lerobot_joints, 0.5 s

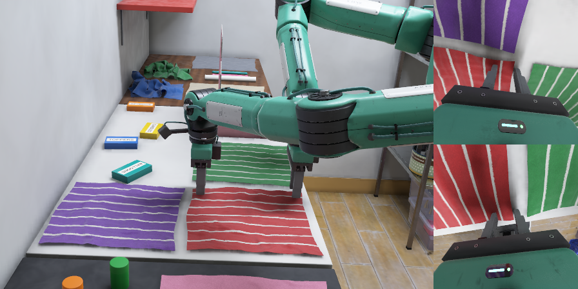R joints 100 26 -126 120 81 -58 95, 442 -100 22, 1 0 -100, -3 -100 0, 37. L joints 79 -5 -95 51 83 -80 55, 674 -106 20, 0 0 -100, -4 -100 0, 36. Torso joints 617. Base. Camera 675 976 570, -3 -93 -38, -100 1 4
{"right_j1.pos": 100.3, "right_j2.pos": 26.4, "right_j3.pos": -126.2, "right_j4.pos": 119.9, "right_j5.pos": 81.2, "right_j6.pos": -57.9, "right_j7.pos": 95.2, "right_grip.pos": 33, "left_j1.pos": 78.6, "left_j2.pos": -5.5, "left_j3.pos": -94.7, "left_j4.pos": 51.1, "left_j5.pos": 83.1, "left_j6.pos": -80.0, "left_j7.pos": 55.5, "left_grip.pos": 33, "t1.pos": 616.9, "forward.pos": 0.0, "left.pos": 0.0, "turn_left.pos": 0.0}

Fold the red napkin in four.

{"right_j1.pos": 100.0, "right_j2.pos": 26.4, "right_j3.pos": -126.4, "right_j4.pos": 119.8, "right_j5.pos": 80.8, "right_j6.pos": -57.8, "right_j7.pos": 95.2, "right_grip.pos": 33, "left_j1.pos": 78.3, "left_j2.pos": -5.5, "left_j3.pos": -94.8, "left_j4.pos": 51.0, "left_j5.pos": 82.9, "left_j6.pos": -79.7, "left_j7.pos": 55.5, "left_grip.pos": 33, "t1.pos": 616.9, "forward.pos": 0.0, "left.pos": -0.1, "turn_left.pos": 0.0}
